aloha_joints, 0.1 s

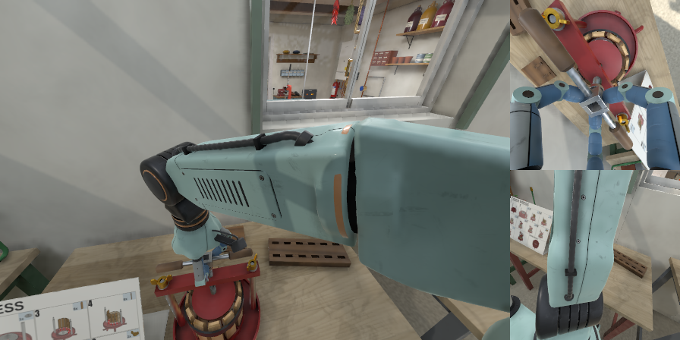R joints -43 1 99 -12 70 -73, 327 258 307, 8 -2 -100, -48 88 -6, 26, tips 0 -23 132, 17 10 132, -18 11 133. Torso joints 199. Base. Camera 66 194 693, 85 -16 -50, -18 -98 0
[-0.744, 0.011, 1.732, -0.204, 1.228, -1.275, 0.19, 0.000, -0.023, 0.132, 0.017, 0.010, 0.132, -0.018, 0.011, 0.133, 0.199, 0.000, 0.000, 0.000]

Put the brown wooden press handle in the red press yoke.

[-0.745, 0.012, 1.745, -0.206, 1.214, -1.271, 0.08, 0.000, -0.013, 0.126, 0.003, 0.003, 0.124, 0.000, 0.002, 0.120, 0.199, 0.000, 0.000, 0.000]
